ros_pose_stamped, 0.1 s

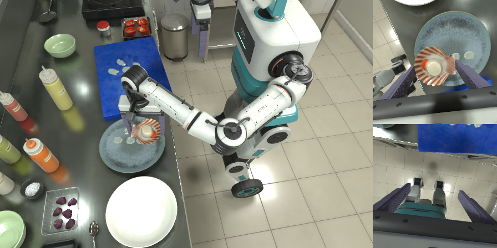R 301 -46 240, 0 0 -100, 0 -100 0, 128. L 538 225 95, 0 0 -100, 98 -20 0, 105. Camera 486 762 885, -10 -56 -82, -99 17 0
right_pose: {position: {x: 0.3013, y: -0.0464, z: 0.2400}, orientation: {x: -1.000, y: 0.001, z: 0.000, w: 0.001}}
right_gripper: {position: 0.1280}
left_pose: {position: {x: 0.5377, y: 0.2248, z: 0.0951}, orientation: {x: -0.774, y: -0.633, z: -0.001, w: 0.001}}
left_gripper: {position: 0.1053}

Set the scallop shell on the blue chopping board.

right_pose: {position: {x: 0.3015, y: -0.0464, z: 0.2402}, orientation: {x: -1.000, y: 0.001, z: 0.000, w: 0.001}}
left_pose: {position: {x: 0.5288, y: 0.1732, z: 0.0957}, orientation: {x: -0.763, y: -0.647, z: 0.000, w: 0.000}}
left_gripper: {position: 0.0994}
